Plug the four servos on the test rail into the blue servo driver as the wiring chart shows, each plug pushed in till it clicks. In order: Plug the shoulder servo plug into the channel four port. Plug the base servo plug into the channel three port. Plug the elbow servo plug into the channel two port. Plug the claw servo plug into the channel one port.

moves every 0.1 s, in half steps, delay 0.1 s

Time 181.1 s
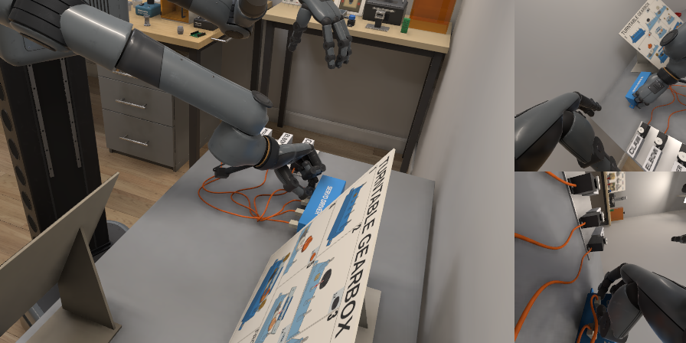C533 R541634445568569475548484586001t516533607i525556609m506545563r486543557e429551428 L538579497501600500429501570096t517513622i529394623m506393625r482393621e495587579

R513500488
hold
R513500488
hold
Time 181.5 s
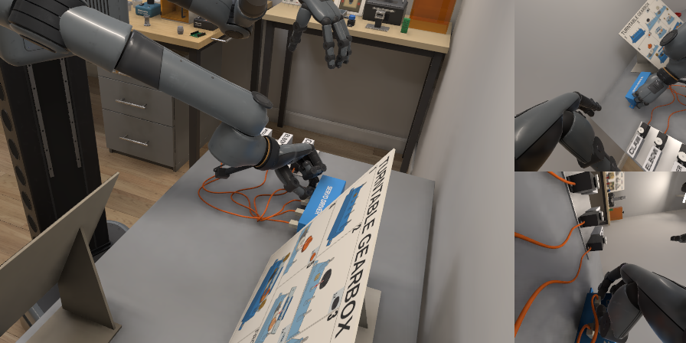C533 R541634445568569475548483586001t516533607i525556609m506545563r486543557e429551428 L538579497501600500429501570096t517513622i529394623m506393625r482393621e495587579

R515500486497502500500
hold
hold
hold
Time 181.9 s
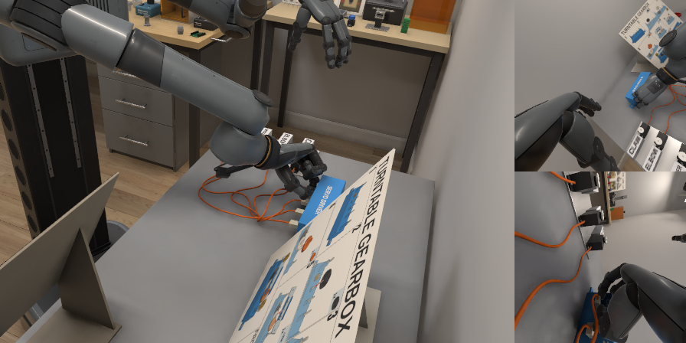C533 R542634445568569474548485586001t516533607i525556609m506545563r486543557e430551429 L538579497501600500429501570096t517513622i529394623m506393625r482393621e495587579

hold
hold
R509500492
R504500496
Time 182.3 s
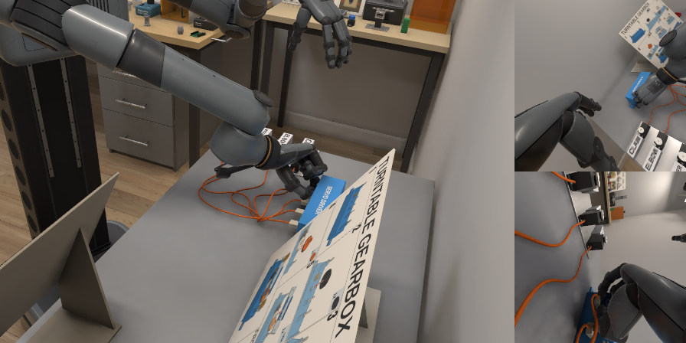C533 R542634444568569474548485586001t516533607i525556609m506545563r486543557e430551429 L539579497501600500429500570096t517513622i529394623m506393625r482393621e495587579

R503498500
R501498501
R497498503
R493498504
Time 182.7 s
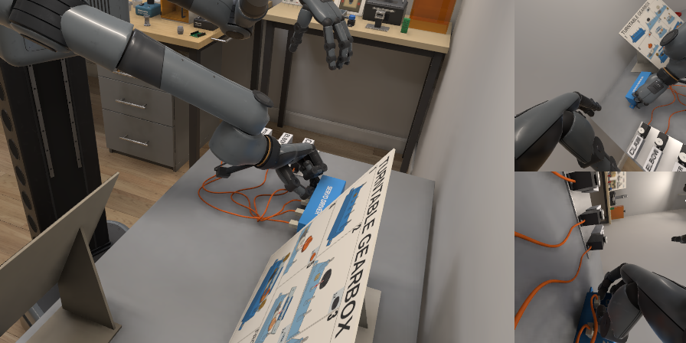C533 R542634445568569474549485586001t516533608i525556609m506545563r486543557e429550428 L539579496501600500429500570096t517513622i529394623m506393625r482393621e495587579

R487500507t505518490i499483488
R478500509t505519489i499482487
R476500512t506520488i499481486
R481500506t506518489i499483487
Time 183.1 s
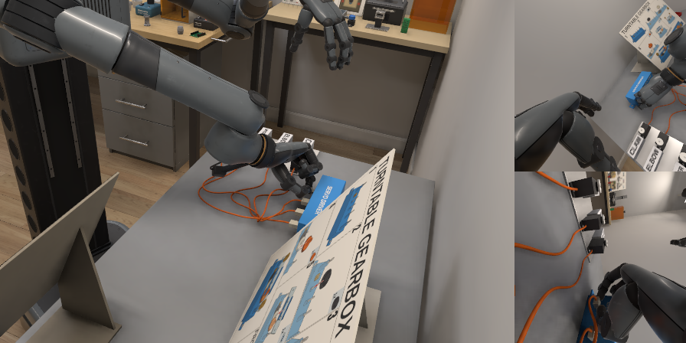C533 R538634446568569474549485586001t515533608i525555609m506545563r486543557e427550424 L539579496501600500429500570096t517513622i529394623m506393625r482393621e495587579

Rt505514492i499487491m500500499r500500499
R499502501t504510495i499491494
Rt504509495
hold
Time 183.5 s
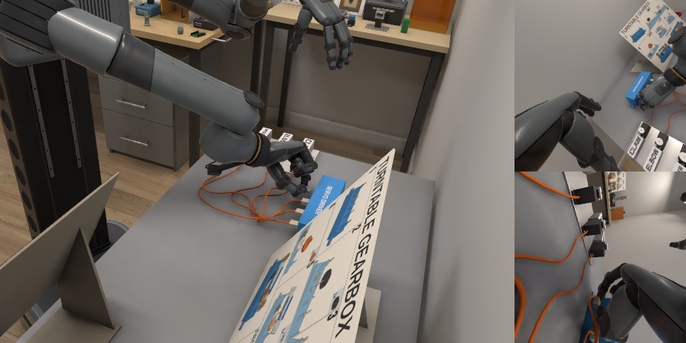C533 R537634447568569474549484586001t516532608i525555609m506545562r486543556e426550423 L539579496501600500429500570096t517513622i529394623m506393625r482393621e495587579

Rm500500501
R500500500
hold
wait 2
R497502500504500504500
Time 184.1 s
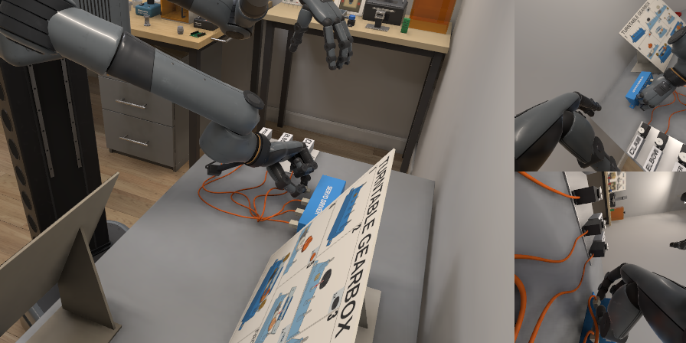C533 R537634447568569474549485586001t516532608i525555609m506545563r486543556e426550423 L539579496501600500429500570096t517513622i529394623m506393625r482393621e495587579

R493506498505502509500
R493506498505502509500
R493506498505502509500
R492506497504502510500
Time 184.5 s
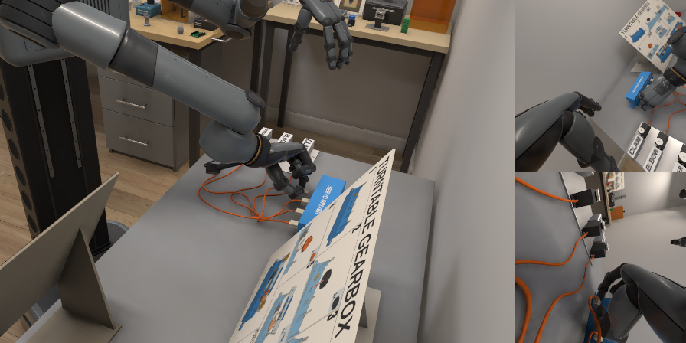C533 R536636446563574476551484585001t516532608i525555609m506545563r486543556e428547426 L539579496501600500429500570096t517513622i529394623m506393625r482393621e495587579

R493506496504502510500
R494508497504502507500t503511495i499490495
R496508498504502507500
R496510498
